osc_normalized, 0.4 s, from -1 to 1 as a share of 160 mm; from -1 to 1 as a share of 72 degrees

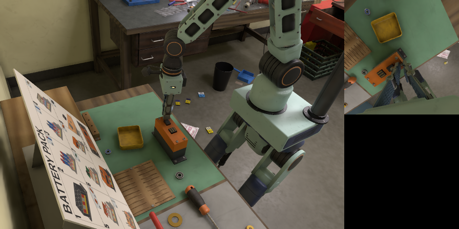R 353 -159 112, 0 0 -100, -37 -93 1, 12. Base. Camera 790 469 795, -44 -60 -67, -85 51 11

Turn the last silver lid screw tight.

[0.000, 0.002, 0.059, 0.000, 0.000, 0.000, 0.67, 0.000, 0.000, 0.000]
